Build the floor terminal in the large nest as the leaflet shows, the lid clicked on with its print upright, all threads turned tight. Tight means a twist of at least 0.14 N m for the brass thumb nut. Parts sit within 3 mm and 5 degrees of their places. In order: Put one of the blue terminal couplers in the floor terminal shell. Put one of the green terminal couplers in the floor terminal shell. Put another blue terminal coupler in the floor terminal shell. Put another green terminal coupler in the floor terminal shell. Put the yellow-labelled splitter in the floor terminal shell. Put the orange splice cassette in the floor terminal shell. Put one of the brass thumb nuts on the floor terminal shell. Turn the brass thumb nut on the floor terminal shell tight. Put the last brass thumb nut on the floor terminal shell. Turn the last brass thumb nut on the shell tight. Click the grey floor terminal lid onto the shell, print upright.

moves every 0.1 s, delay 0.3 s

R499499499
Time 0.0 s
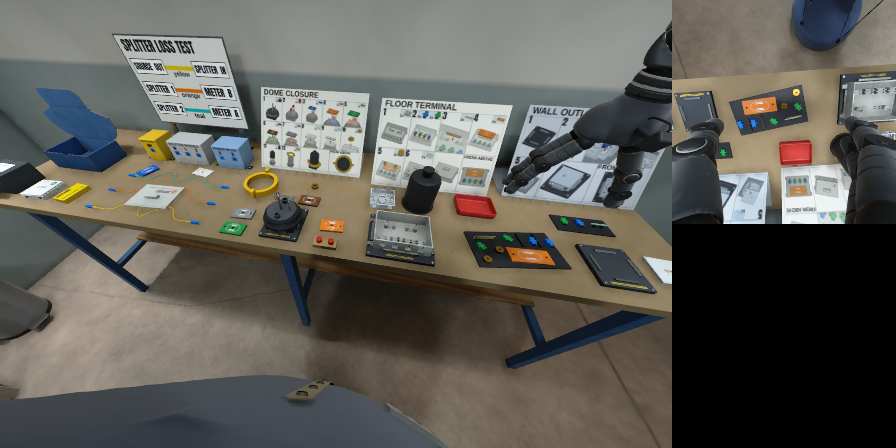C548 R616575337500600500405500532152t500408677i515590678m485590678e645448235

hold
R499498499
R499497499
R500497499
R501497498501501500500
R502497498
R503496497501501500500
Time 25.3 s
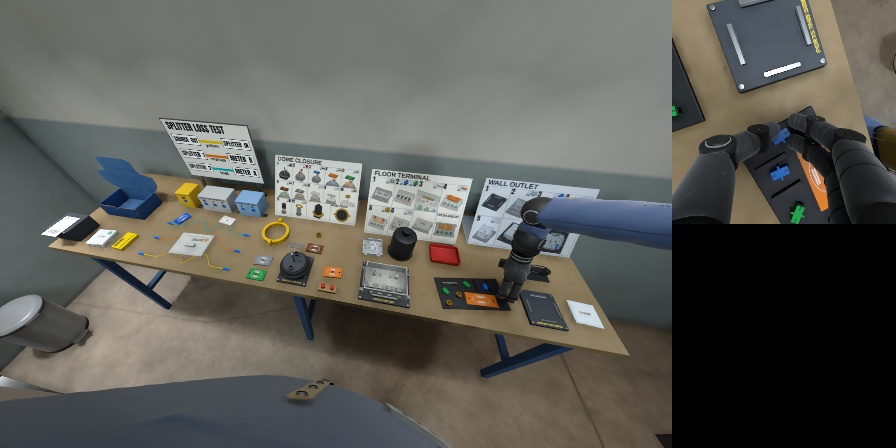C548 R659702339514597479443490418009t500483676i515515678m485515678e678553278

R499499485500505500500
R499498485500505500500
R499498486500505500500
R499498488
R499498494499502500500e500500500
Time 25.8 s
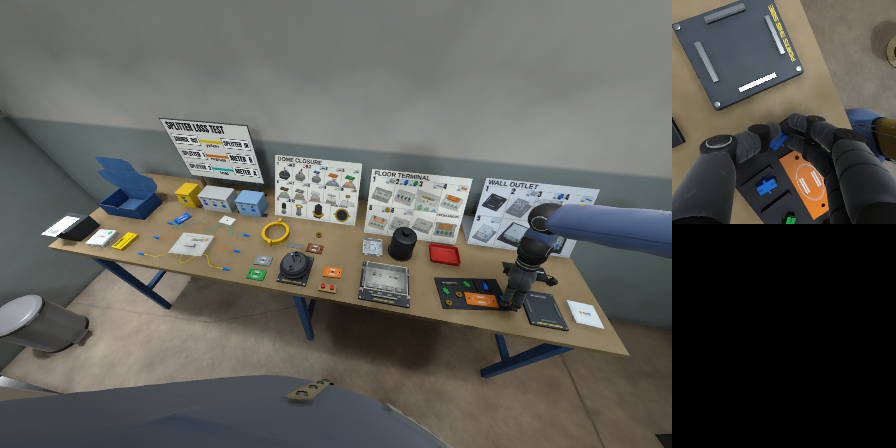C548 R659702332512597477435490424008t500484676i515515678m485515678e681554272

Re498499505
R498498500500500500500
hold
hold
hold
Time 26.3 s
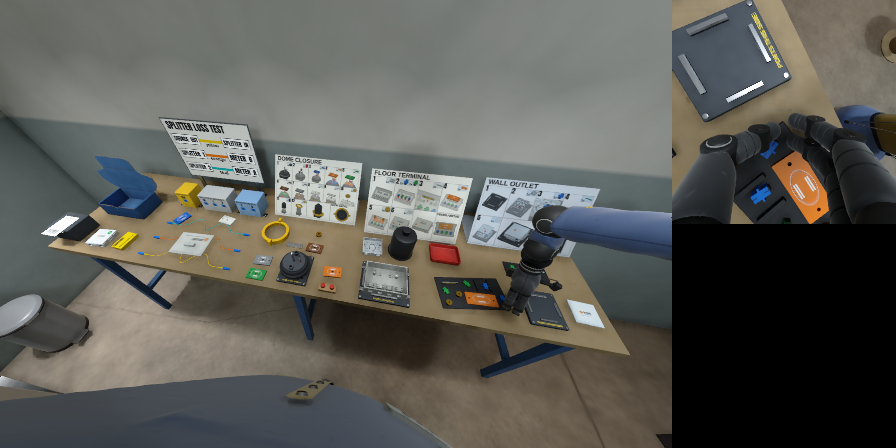C548 R659701329510596476432489427008t500484676i515515678m485515678e682553269

Rt500495500i500505500m500505500
Rt500492500i500508500m500508500
hold
hold
hold
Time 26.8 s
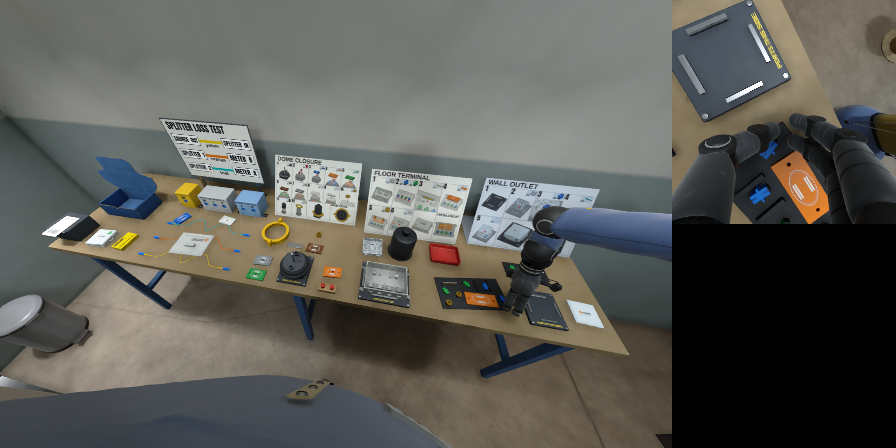C548 R659702328510597476432489427013t500482676i515517678m485517678e683553269

hold
R499491500501501501500
R499484500502503502500
R499484502505507505500
R498489504508510507500
R498493505509511508500
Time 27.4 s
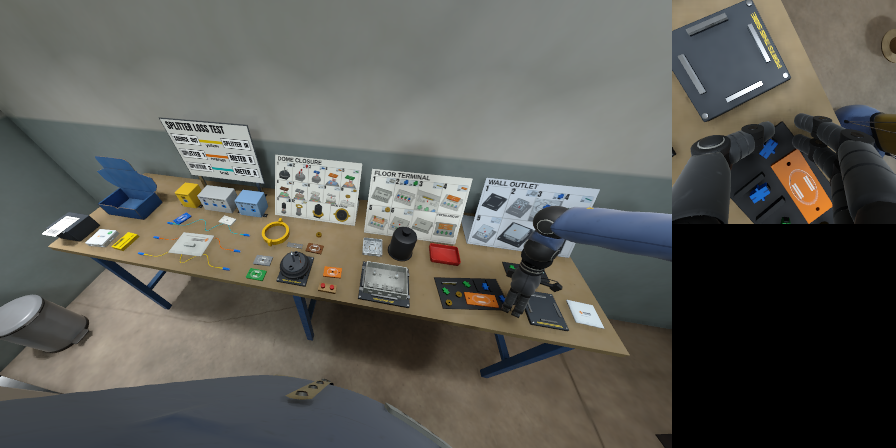C548 R659701328510597477432489428024t500476676i515523678m485523678e683553268

R497494506510512509500
R497495507510512508500
R497495508511512508500
R497497507511512507500
R497498506512512507500
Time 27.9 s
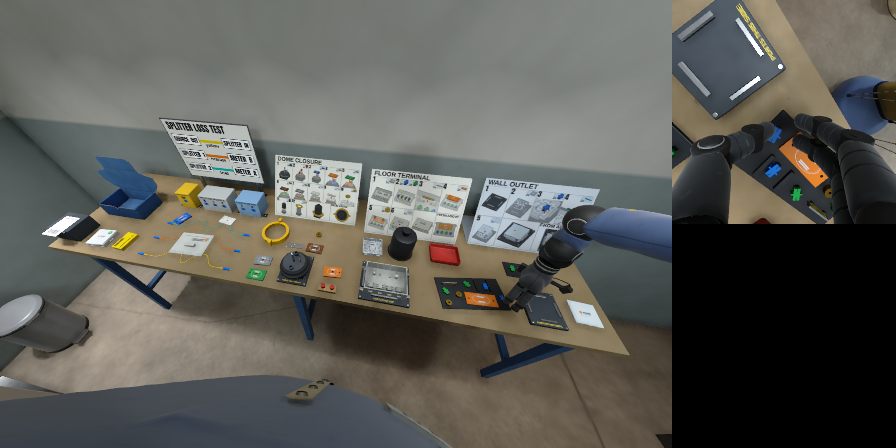C548 R658696331495599489422490439024t500476676i515523678m485523678e689553252

R496499506512511506500
R497501506510510505500
R497501503506506503500
R498500501503502502500
R498499500e500498497
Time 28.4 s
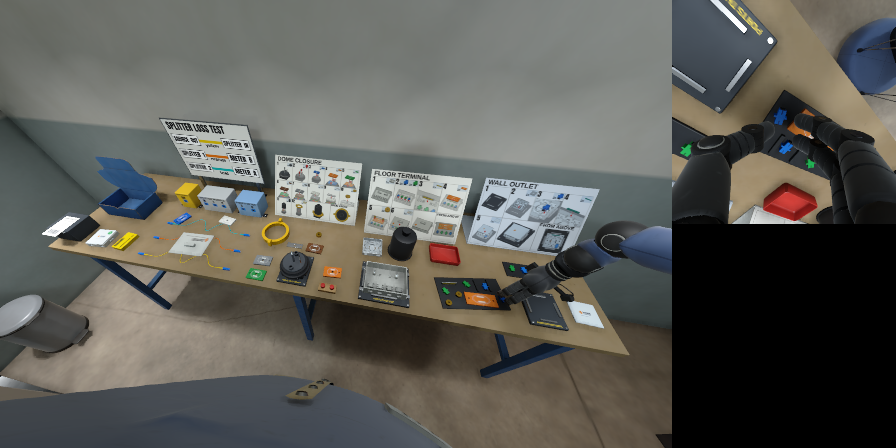C548 R657695336483598511411490455024t500476676i515523678m485523678e693557234

hold
hold
hold
hold
hold
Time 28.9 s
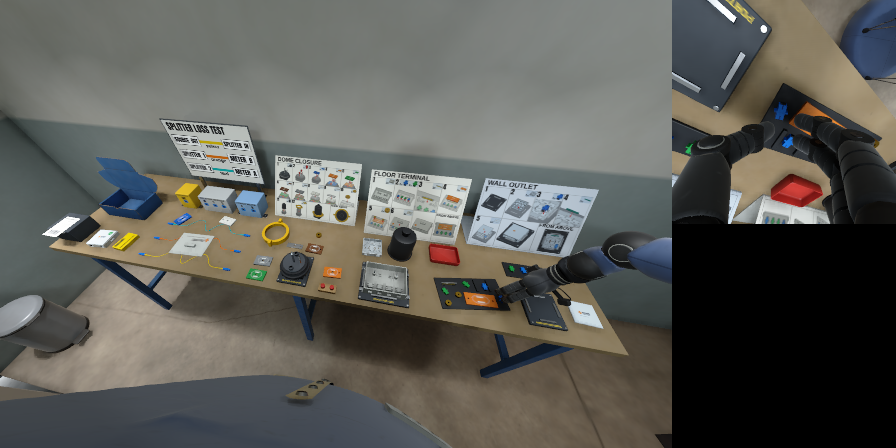C548 R657696338481597518409489459024t500476676i515523678m485523678e694558230

hold
hold
R499505499500500499500
R500512499
R500513499
R500509499
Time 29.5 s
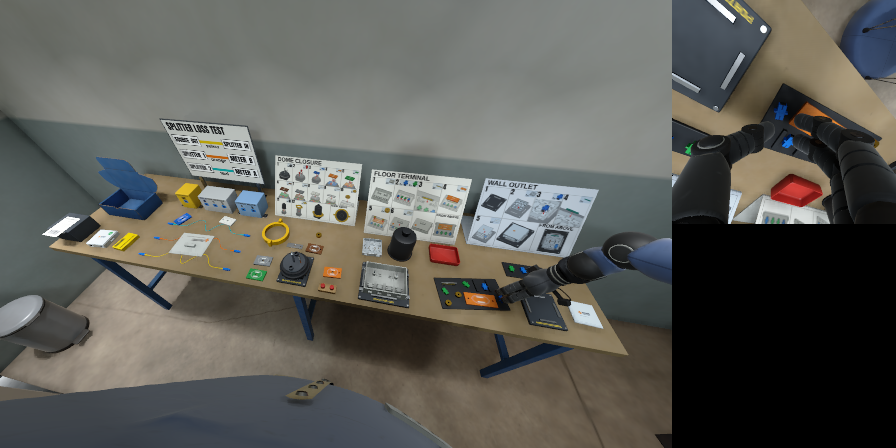C548 R657696338481597518409489459024t500476676i515523678m485523678e694558230

R499505499
hold
hold
hold
R499497499
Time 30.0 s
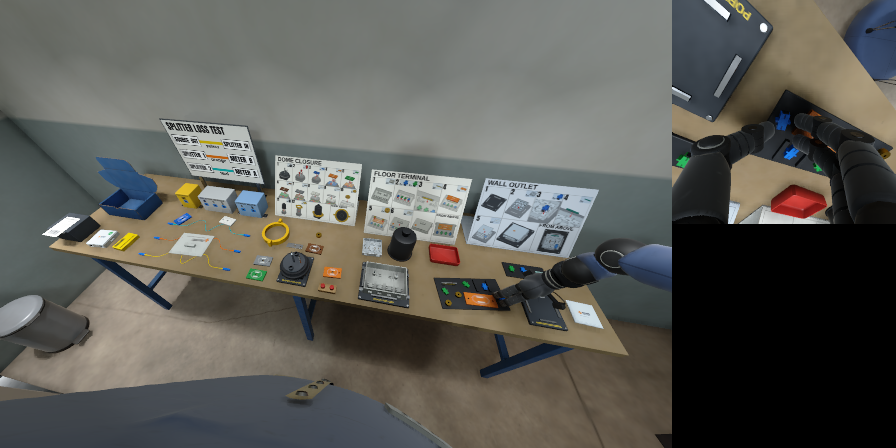C548 R657702337481597517409490459024t500476676i515523678m485523678e693561232

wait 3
Rt500504500i500496500m500495500
hold
Rt500504500i500496500
Rt500504500i500495500m500495500
Rt500501500i500499500m500499500
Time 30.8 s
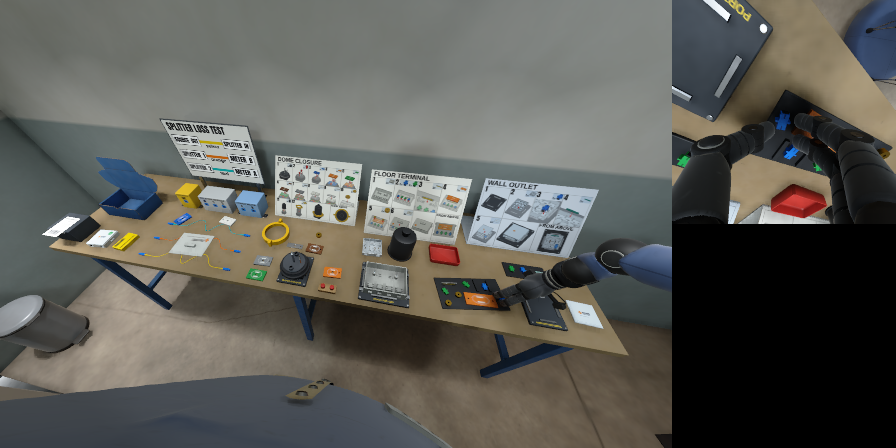C548 R657702337481597518409490459022t500477676i515522678m485522678e693561232

Rt500501500i500499500m500499500
Rm500499500
Rt500502500i500499500
hold
Rt500501500
Rt500501500i500499500m500498500
Rm500499500
Rt500501500
Rt500500501i500499500
hold
R500498497500505500500
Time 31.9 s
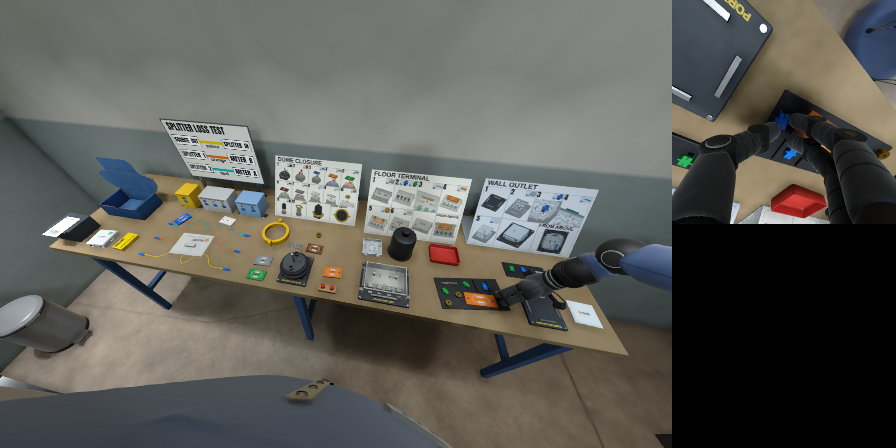C548 R657702337481597518409490459008t500484676i515516678m485514678e693561232

R501498493500511500500t500500499
R501498489501516500500t500500499
R500498488501517500500
R501498488500518500500
R500499490500517500500
R500499492500513500500
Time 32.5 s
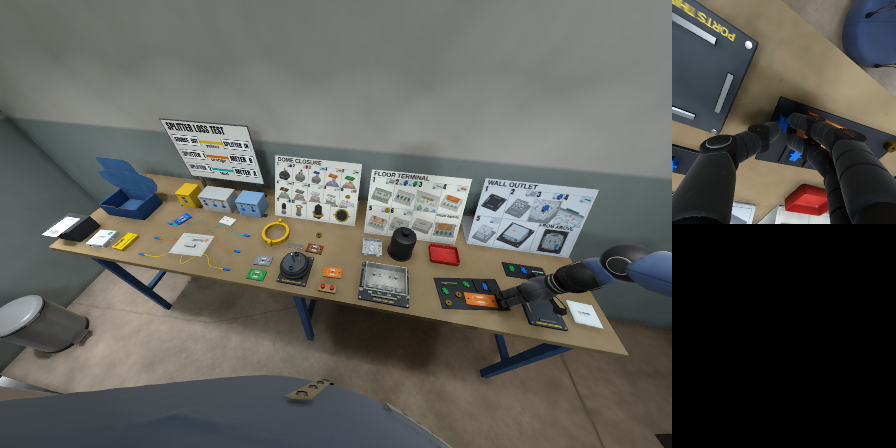C548 R658702334485597521404490476008t500484676i515515678m485514678e694562227

R499498496500507500500
Re500499501
hold
hold
hold
